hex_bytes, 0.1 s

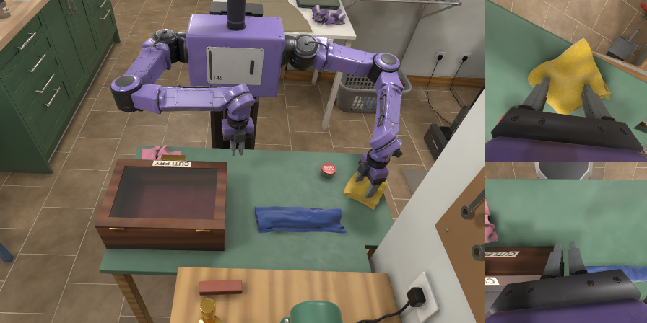R 12 808 797, 0 100 0, 98 0 18, 15. L 461 913 742, 0 100 0, 24 0 -97, 63. Base. Camera 931, 3 73 68, 100 -4 0

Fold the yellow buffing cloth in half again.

800800800800800800D798187DD7FD7FC7FA70D53F800800800
